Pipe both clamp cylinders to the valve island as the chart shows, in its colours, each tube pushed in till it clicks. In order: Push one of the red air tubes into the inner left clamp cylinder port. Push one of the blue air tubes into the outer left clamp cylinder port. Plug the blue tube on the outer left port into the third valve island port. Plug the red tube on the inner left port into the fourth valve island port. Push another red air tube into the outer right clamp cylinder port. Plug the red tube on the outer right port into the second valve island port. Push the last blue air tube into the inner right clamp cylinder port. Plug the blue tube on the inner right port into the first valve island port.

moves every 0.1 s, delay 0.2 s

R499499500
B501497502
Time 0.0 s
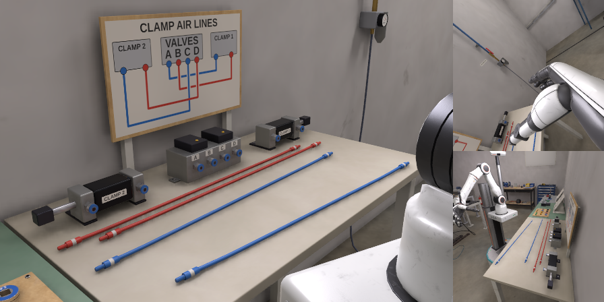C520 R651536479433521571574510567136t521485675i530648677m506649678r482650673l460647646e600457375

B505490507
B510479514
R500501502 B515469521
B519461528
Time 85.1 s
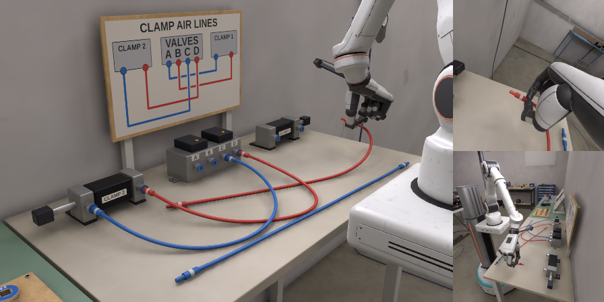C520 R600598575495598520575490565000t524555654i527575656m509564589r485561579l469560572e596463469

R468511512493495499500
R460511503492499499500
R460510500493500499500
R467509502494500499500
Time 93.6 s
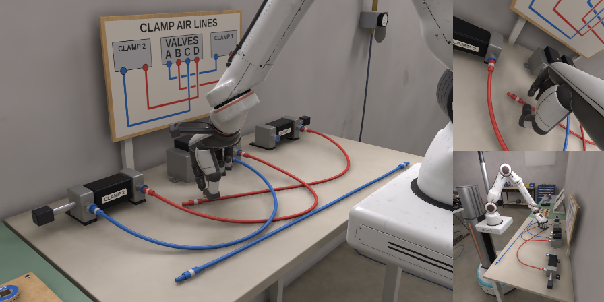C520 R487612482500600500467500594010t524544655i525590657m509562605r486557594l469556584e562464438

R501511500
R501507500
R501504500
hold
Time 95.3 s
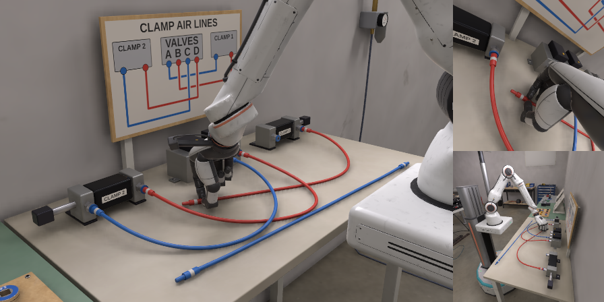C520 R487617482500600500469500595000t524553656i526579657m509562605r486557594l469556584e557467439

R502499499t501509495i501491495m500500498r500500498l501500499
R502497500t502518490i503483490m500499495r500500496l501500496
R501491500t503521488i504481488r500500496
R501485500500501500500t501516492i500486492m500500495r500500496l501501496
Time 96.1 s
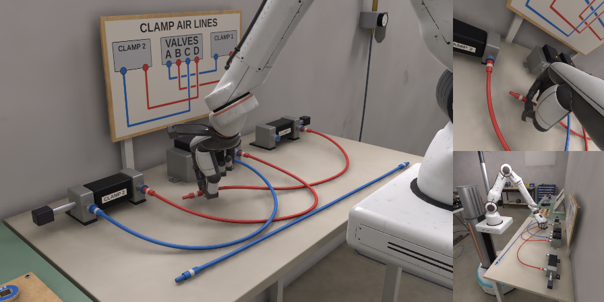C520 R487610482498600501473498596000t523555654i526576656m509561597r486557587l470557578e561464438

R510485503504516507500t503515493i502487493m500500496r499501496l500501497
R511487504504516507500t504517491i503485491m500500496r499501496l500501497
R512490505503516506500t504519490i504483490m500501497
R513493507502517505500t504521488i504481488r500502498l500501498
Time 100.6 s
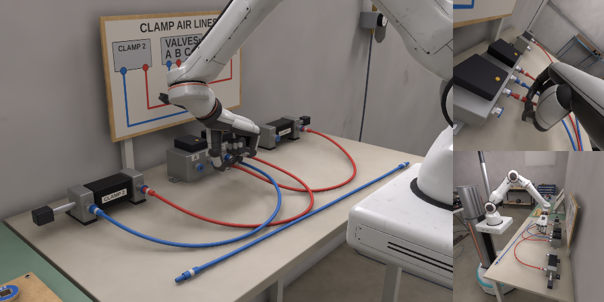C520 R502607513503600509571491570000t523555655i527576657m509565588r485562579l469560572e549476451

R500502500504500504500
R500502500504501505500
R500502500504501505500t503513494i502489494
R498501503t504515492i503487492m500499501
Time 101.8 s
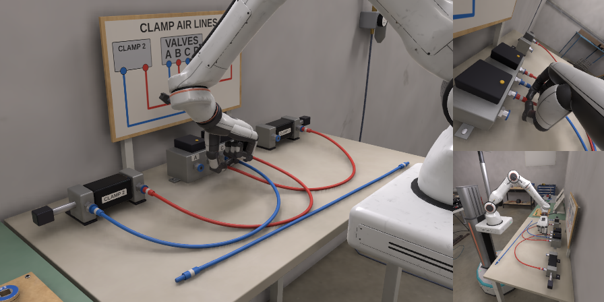C520 R499609515496599516573492568000t522556655i526576656m509564589r485562579l469560572e548477451

R501499499500500500500t505515491i503487491m500500503r500499502l501499502
R502499499t503500497i500502498m500499505r500497508l502497508
Rt502489500i498512500m499499513r501495510l501498508
Rt502488501i498514501m499500509r500497510l501498509
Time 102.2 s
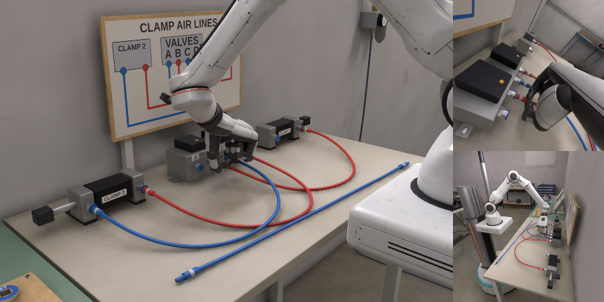C520 R499609515496599516572492568000t523556655i527576656m509563591r485561581l469559573e549476451

Rt502489501i498512501m500500504r500499507l500499506
Rt500496500i499504500m500500503r500500503
R502498500i499501500m500500503r500500502
R503491498i500499500
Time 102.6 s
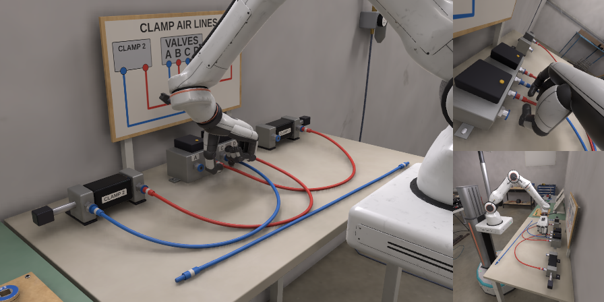C520 R499609515496599516573492568012t525543655i525590656m509563600r486557593l470556584e548476451

R506482495t500501500m500500503
R513474493500502501500
R520470493501505503500i500499500
R529472496504509506500m500500501
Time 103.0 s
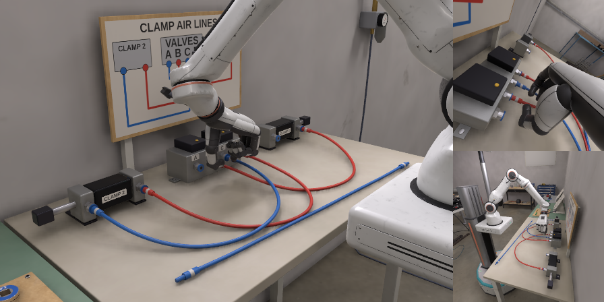C520 R500604513496599516573492568011t525544655i525590656m509562604r486557594l469556585e551474450

R536478499506512509500
R538487502507512510500
R537492503507512510500
R537495503507512510500
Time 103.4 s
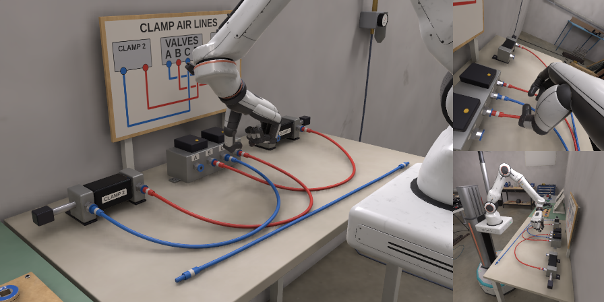C520 R513593513487596523582497557010t525544655i525590657m509562605r486557594l469556585e564464445

R536495504507512509500
R536496504506513509500
R536496505506514509500
R538495505505515508500
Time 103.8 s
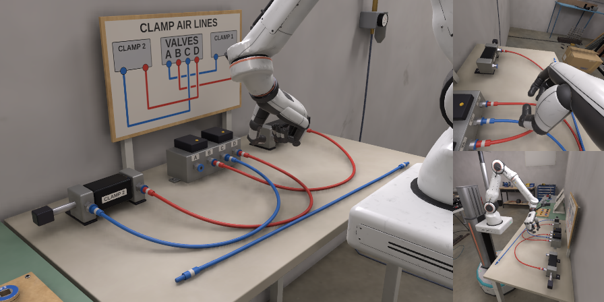C520 R528591515478590536591506541010t525544655i525590657m509562605r486557594l469556585e576458442

R539495505503515507500
R540495506500516506500
R541496506498517506500
R540497507498516505500
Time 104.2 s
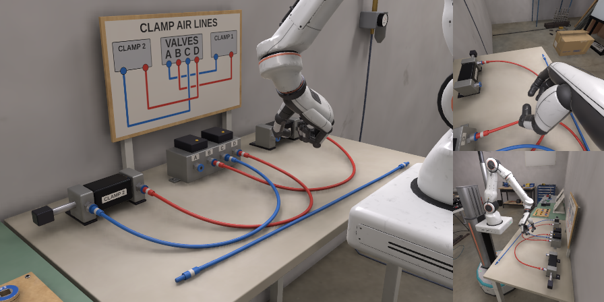C520 R545589518475585547596517521010t525544655i525590657m509562605r486557594l469556585e585455440

R540498507498517504500
R541501507497517504500
R540503507497516503500
R539504507495516502500
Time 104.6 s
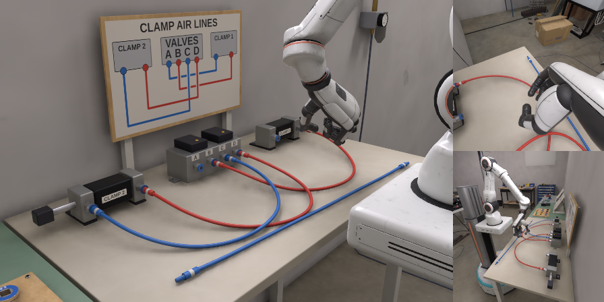C520 R563588522480585549596526495010t525544655i525590657m509562605r486557594l469556585e594453438

R537505507493516502500
R535505508492515501500
R534505508490514499500
R532505508488513499500
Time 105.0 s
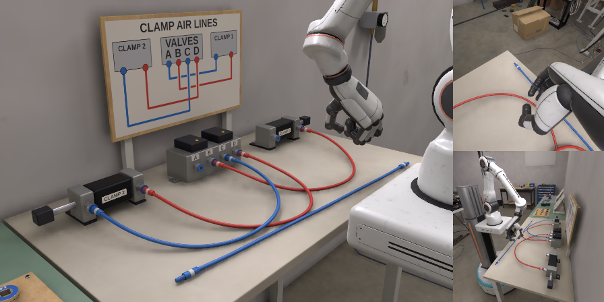C520 R580590525487588546591529470010t525544655i525590657m509562605r486557594l469556585e596453440

R530505509487512499500
R529505509487512498500
R529505508486511498500
R529506508486510499500
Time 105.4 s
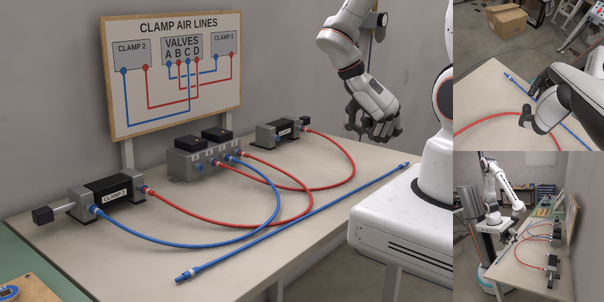C520 R595593528495595530583521449010t525544655i525590657m509562605r486557594l469556585e596455450

R529507509487510499500
R528510508488510499500
R526513507490509499500
R524515505493507499500
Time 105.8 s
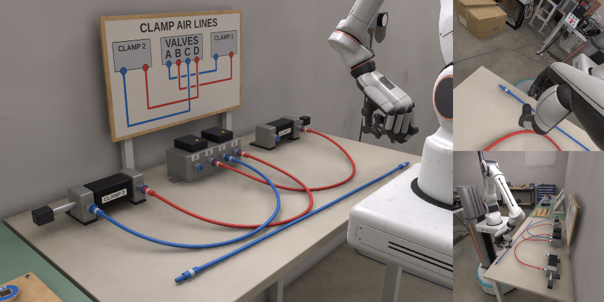C520 R608596531499600510574507433010t525544655i525590657m509562605r486557594l469556585e597461466

R519516504496504500500
R514515502499502500500
R509511501
R504506500
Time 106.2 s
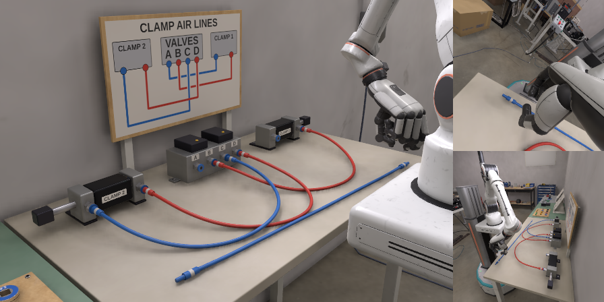C520 R617603533499600499567500426010t525544655i525590657m509562605r486557594l469556585e600468479

hold
hold
R500499499
hold
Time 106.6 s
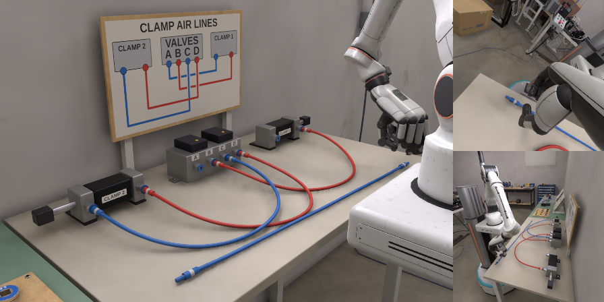C520 R619605534500600500567500426010t525544655i525590657m509562605r486557594l469556585e601470481

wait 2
R499500499
hold
R500499499
hold
R500503499
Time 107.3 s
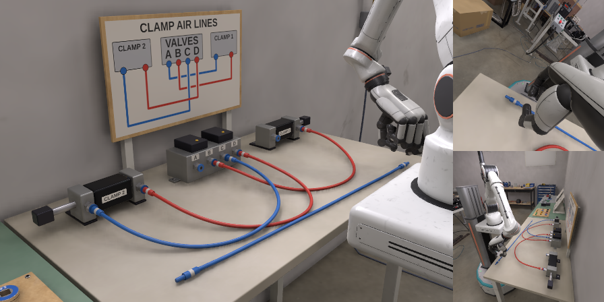C520 R619605534500600500567500426010t525544655i525590657m509562605r486557594l469556585e601470481

R500511498
R500517498
R500520498
R500519498
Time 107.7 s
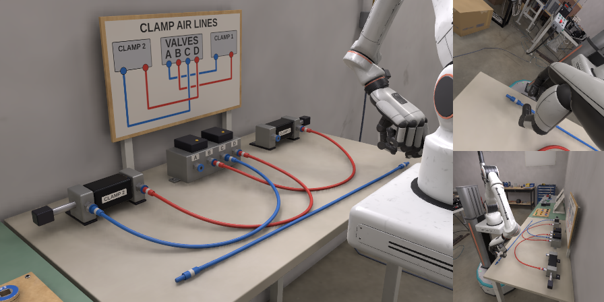C520 R619609533500600500567500426010t525544655i525590657m509562605r486557594l469556585e600471482

R501515498
R501511499
R500508500
R500505499
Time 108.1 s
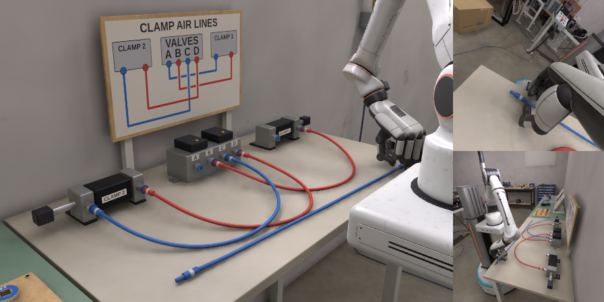C520 R619617533500600500567500426010t525544655i525590657m509562605r486557594l469556585e600474487

hold
R500502499500500500500t500502499i500499500
Rt500505498i500496499m500500496r500501497l501500497
Rt501507497i501494498m500499495r500500496l501501496
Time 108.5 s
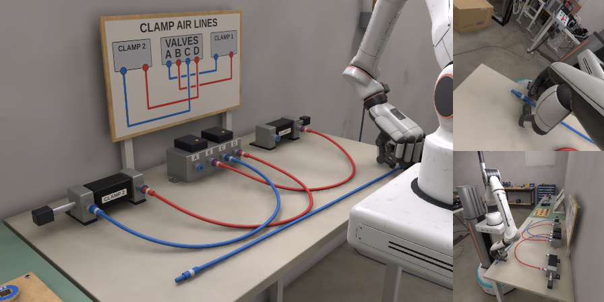C520 R619618533500600500567500426010t525544654i525589655m509562605r486557594l469556585e600475488

Rt501512496i502489496r500500496
R500499500t502517493i503484493m500500495r500500496l501501496
R500498499t502517493i503484493m500500495r500500496
R500498499t501511496i502489496r500501496l501501497
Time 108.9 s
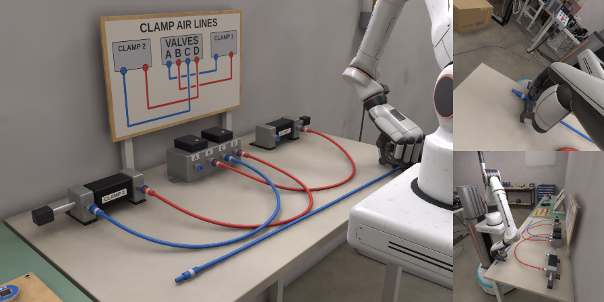C520 R619619533500600500567500426000t525554651i526581652m509561600r486557590l470557581e600476488

Rt500508498i501492498m500500496r500501496l500501497
Rt500505499i500494499m500500496r500501496l500501497
Rt500506498i501493498m500500496r500501496l500501497
Rt500507497m500501496r500501496l500501497
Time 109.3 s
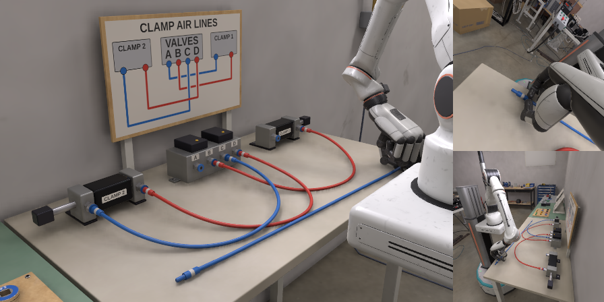C520 R619618533500600500567500426000t525556652i526580654m509561594r486558585l470558576e600476488

Ri501492497l500501497
Rm500502498r499502498
Rt501508497m500502499
Rt501510496i502490496r499502499
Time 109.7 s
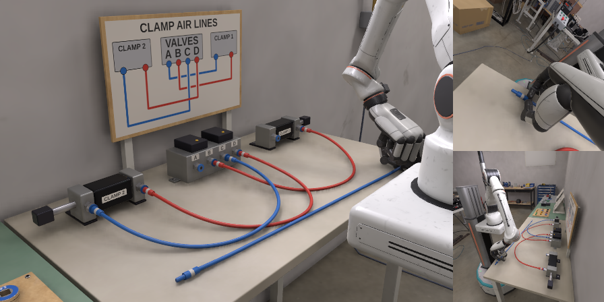C520 R619618533500600500567500426000t525555653i526579655m509562590r486559580l469559573e600476488

R500499499t501513494i502488494
R500497499t502515493i503486493
R500493499r500501499
R500488500t501511495i502490495m500501499r500502499l500500499
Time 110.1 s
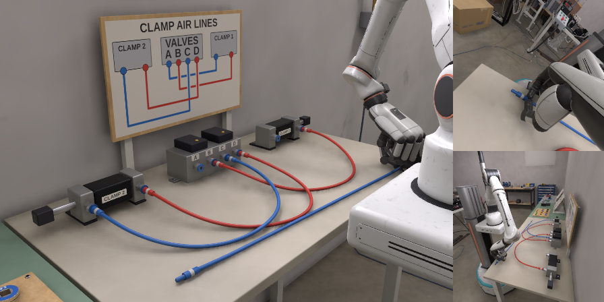C520 R619618533500600500567500426000t525556654i526579655m509564589r486560579l469560572e600475488

R499481500502498500500t500509496i500491496r500501499
R497474500505494500500
R493473500508490499500i502491496l501500501
R490476500510489498500t501511495i502489495m500499501
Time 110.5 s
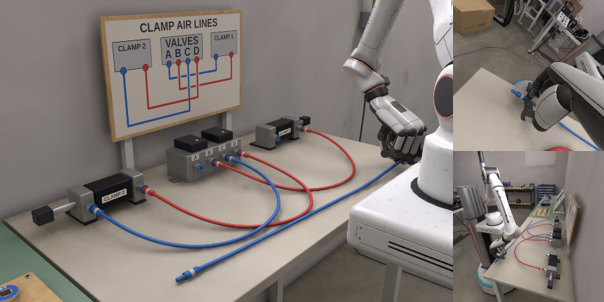C520 R619611533500600502569502428000t525556654i526579656m509565588r486562579l468560571e600472484

R487481501512488498500t502513493i503487493
R486485502513488499500t502516492i503485492
R485488502513488499500t502518490i503483490
R483490503513488498500t502520489i503481489
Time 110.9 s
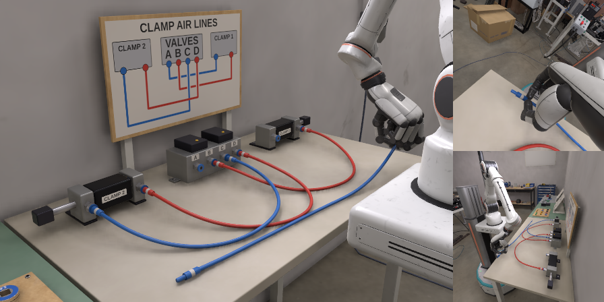C520 R614602535500598519581511442000t525556654i527578656m509564589r486561579l469560572e598462469

R481492504512487497500t502522487i502479487
R480493505511486497500
R480494505510486497500
R480494506509485497500
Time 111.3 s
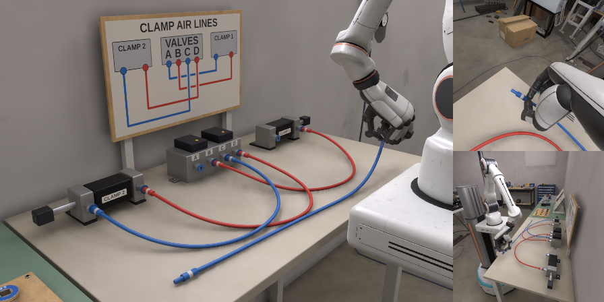C520 R606597537497593537591518462000t525556655i526578656m509564589r486561579l469560572e597457457

R479494507506484496500
R477494507504484495500
R476495508503483495500t503522487
R477497509502483494500
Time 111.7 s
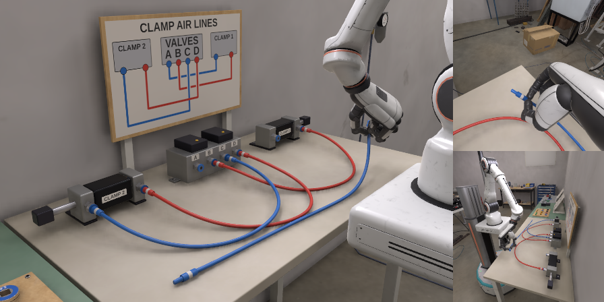C520 R596595541493588546598515487000t525556655i526578656m509564589r486561579l469560572e595456452

R478499509501483494500
R477501509502483494500
R478503508501484495500
R477505509500484494500
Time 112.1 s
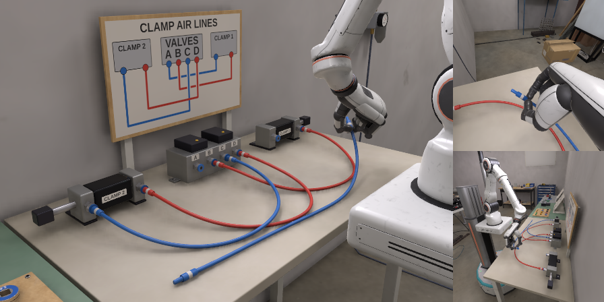C520 R585594545489588546599506513000t525556655i526578656m509564589r486561579l469560572e592456452

R478507509498484494500
R479508509495484494500
R480507510493485493500
R481507510491486493500
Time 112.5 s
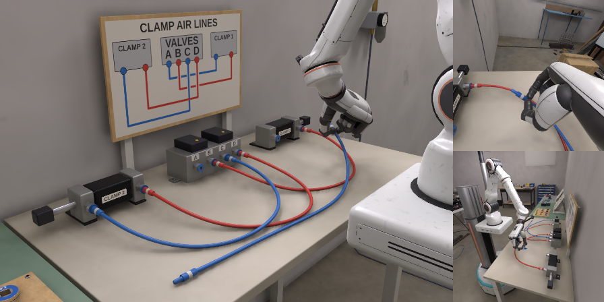C520 R575597548487590541593497537000t525556655i526578656m509564589r486561579l469560572e588458455

R481508509490487494500t503519490i504482490m500501499
R481507510490487494500t502518490
R481507511489487495500t503520488i504481488
R482508511489488495500t503523486i505479486m500500501
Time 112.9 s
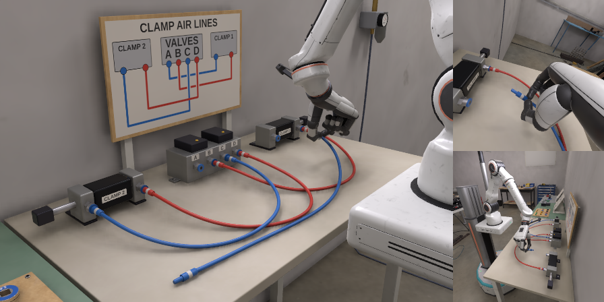C520 R566601552490596525582494557000t525556655i526578657m509564588r486561579l469560572e584461460

R483508512490488496500
R484507511492490497500
R486506511494492498500
R487507511496493499500
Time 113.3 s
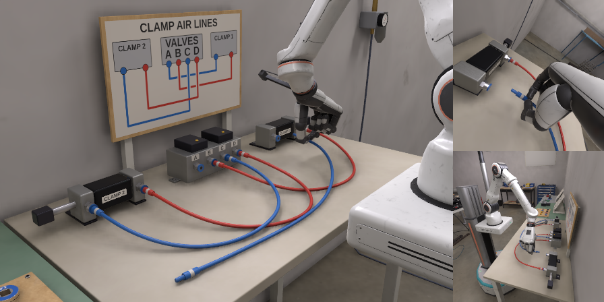C520 R558605556495600508570498571000t525556655i526578657m509565589r486561579l469560572e580465466

R489506509
R493504506500499500500
R496502504
hold
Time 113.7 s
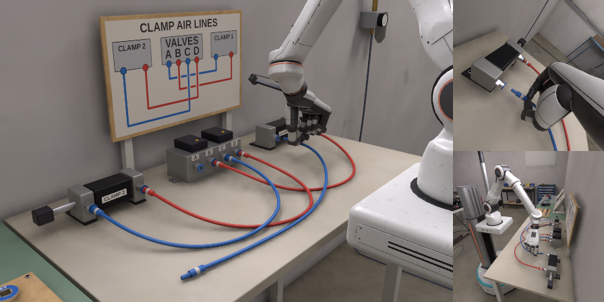C520 R552608560497600502565500576000t525556655i526578657m509565589r486561579l469560572e577469471

hold
R501499499501499501500t503521488i504480488
R500499499t502517491i503484491m500500499l500500499
Rt501513493i502488493m500500498r499501498l500501499
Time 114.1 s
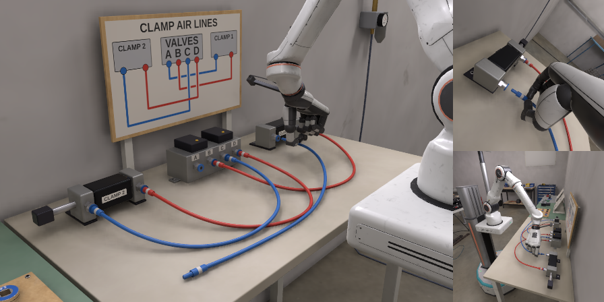C520 R552609561497600502564500577000t525556655i526578657m509565589r486561579l469560572e576470472

Rt501511494i502490494r499501499
Rm500499500l501500500
Rm500500501r500500501l501499501
hold
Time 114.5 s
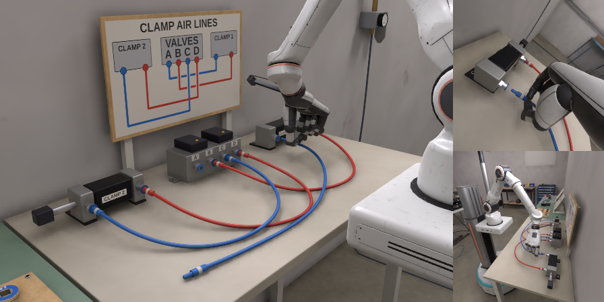C520 R552609561497600503564500577000t525556655i526578657m509565587r485562578l468561571e576470472

R499500501m500500501
R497500504
R496500505
R497500503t501513493i502487493
R498500501t502516492i503485492
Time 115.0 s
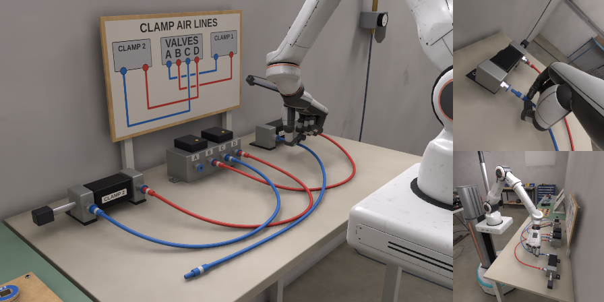C520 R550609562497600503564500577000t525556655i526578657m509564588r485562579l468560572e576470473

R498499501t502518490i503483490
Rt502514493i503487493m500500499r500500499
R499499501t500511494i500489494
R498498502t498513493i496488493
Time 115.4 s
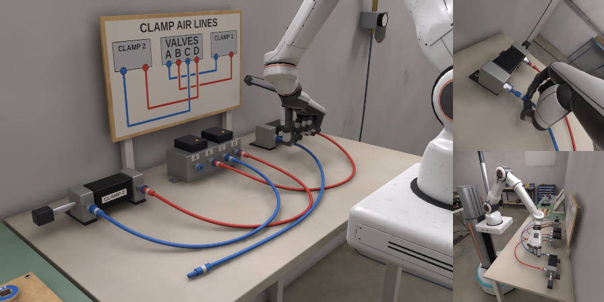C520 R549609563497600502564500577000t527557655i532578657m509564589r485562579l468560572e575471474

Rt501515491i501485491m500500501
Rt501511494i501489494
hold
Rt500513493i499487493
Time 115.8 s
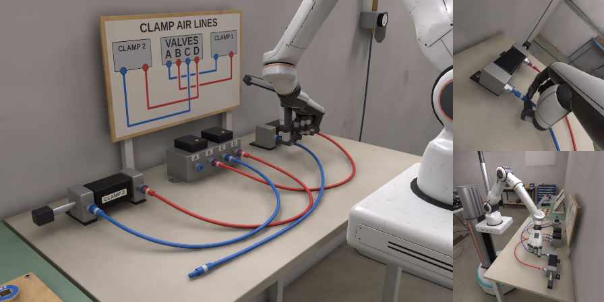C520 R549609563497600502564500577000t527556655i530578657m509564588r486562579l468560572e574471474

Rt502516492i503485492r500500501
Rt501512494i502489494r499500500
R502499499t501511494
R502500499
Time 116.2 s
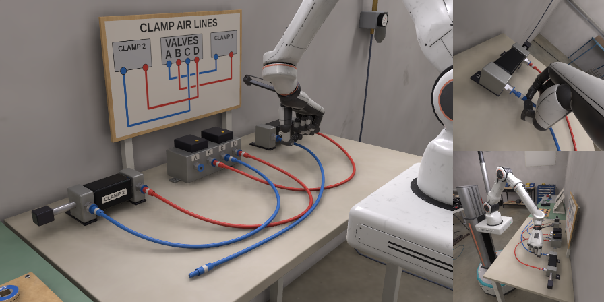C520 R549609564497600503564500577000t524556655i526578657m509564589r486562579l468560572e574471474

hold
hold
hold
R499497500497503497500
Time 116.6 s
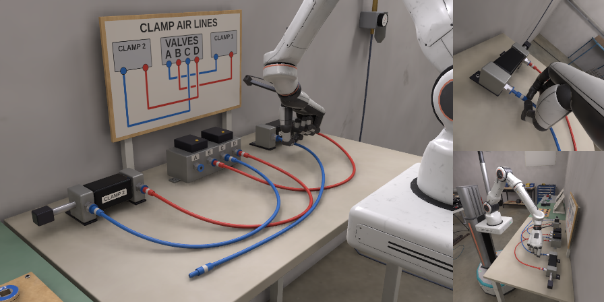C520 R549609564497600503564500577000t524556655i526578657m509564589r485561579l468560572e575471474

R496495500495505494500
R494497502t502513493i503488493
R494499504t502515492i503486492
R494499506t502517491i503484491
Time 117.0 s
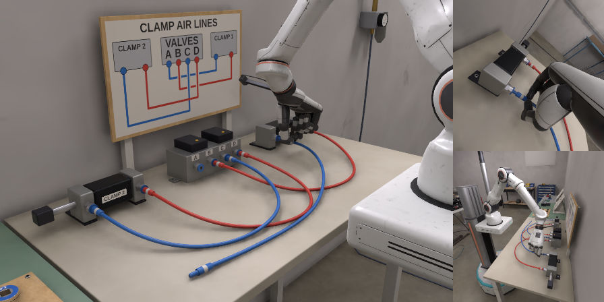C520 R548608563502600499567500574000t524556655i526578657m509564589r485561579l468560572e573473475

R494499506t502519489i502482489
R493498507500500500500t503521488i504480488
R491498508t504523486i504478486
R491497508
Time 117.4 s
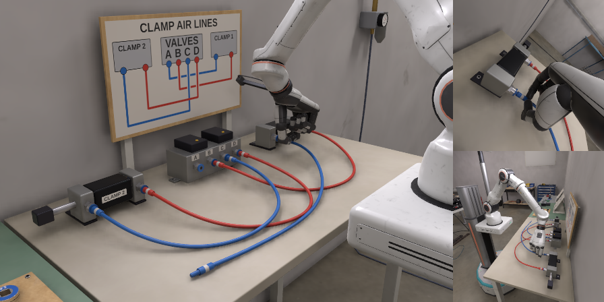C520 R547609565502600498568500574000t525556655i528578657m509564589r485561579l468560572e571475476

hold
hold
R494499505
R493499506
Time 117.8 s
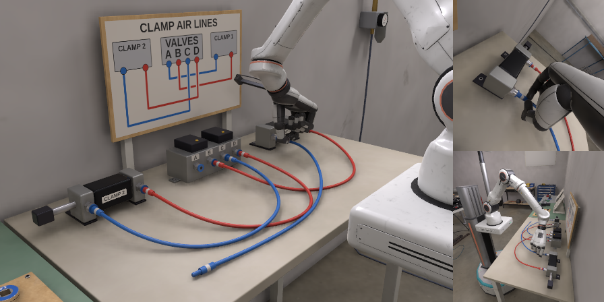C520 R546608566502600498568500573000t524556655i526578657m509564589r485561579l468560572e571476477

R493498507
R492498508
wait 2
R497499503t504521488i504481488m500500501r500499501l501499501
R501499499500500500500t502508494i502493494m500500503r501498506l501498505
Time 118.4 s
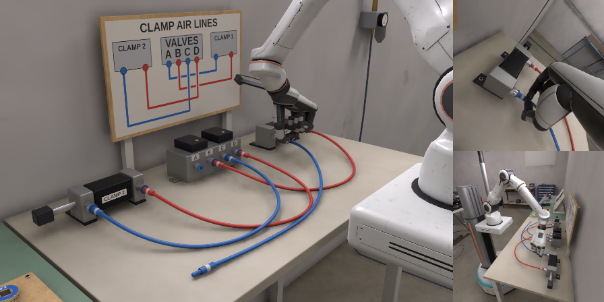C520 R546608566502600498568500573000t524556655i526578657m509564589r485561579l468560572e570476477

R502500499t501493500i500506499m500498509r501497511l502497510
Rt500487502i498511500m500498514r500498508l501498506
R501499500t500486502i498512501
Rt500491500m499500507r500500503l500500502
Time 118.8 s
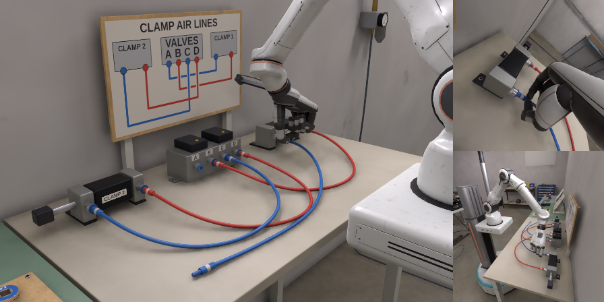C520 R546608565502600498568500573000t525555654i527579655m509563593r486559585l469557577e571475477

Rt500498498i500502500
R501498498t500502499i500499500m500500502r500500503
R501490497m500500501r500500502l501500502
R502481495t500501500r500499502
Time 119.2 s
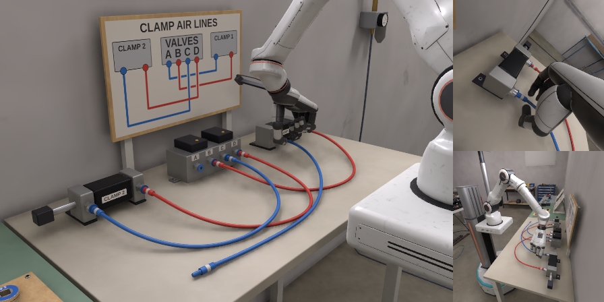C520 R546608566502600498568500573012t525542655i525590656m509562605r486558591l469556582e571475477

R500472488500498500500l501500502
R498469479500496500500l500499501
R493474468500493500500
R488483459499491500500
